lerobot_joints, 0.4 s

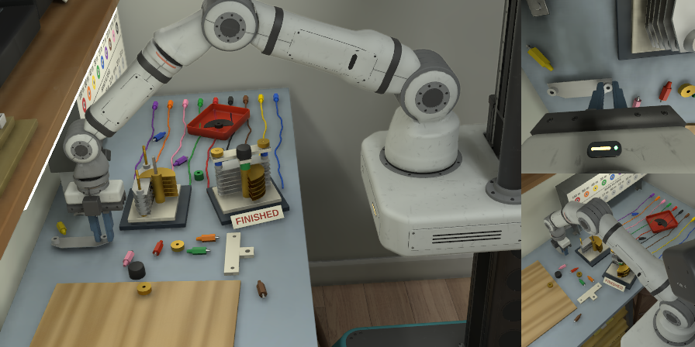R joints -3 60 72 0 48 -85, 724 38 26, 0 1 -100, -100 5 0, 15. Torso joints 490. Base. Camera 374 1312 924, 1 -85 -52, -100 3 -6
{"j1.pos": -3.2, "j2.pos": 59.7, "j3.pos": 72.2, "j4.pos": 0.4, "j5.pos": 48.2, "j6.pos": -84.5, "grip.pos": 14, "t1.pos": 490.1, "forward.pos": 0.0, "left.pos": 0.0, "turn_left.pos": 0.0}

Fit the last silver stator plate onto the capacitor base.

{"j1.pos": -1.6, "j2.pos": 49.7, "j3.pos": 83.8, "j4.pos": 0.4, "j5.pos": 46.6, "j6.pos": -72.6, "grip.pos": 9, "t1.pos": 490.2, "forward.pos": 0.0, "left.pos": 0.0, "turn_left.pos": 0.0}
